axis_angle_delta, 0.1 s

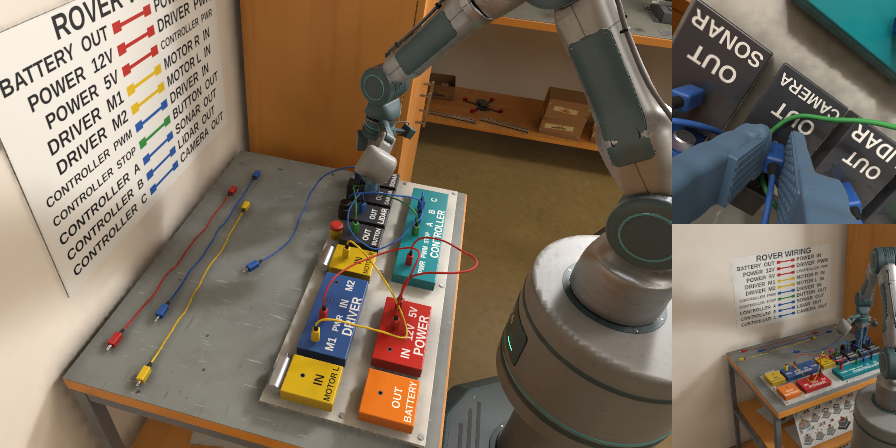R 512 -220 58, 0 2 -100, -32 95 2, 11. Base. Camera 391 710 726, 16 -75 -65, -97 -25 5

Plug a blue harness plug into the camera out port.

position: -0.1 0.1 -0.6; rotation: 0.70 0.72 -0.02 0.3; gripper: 0.0
base: 0.0 0.0 0.0
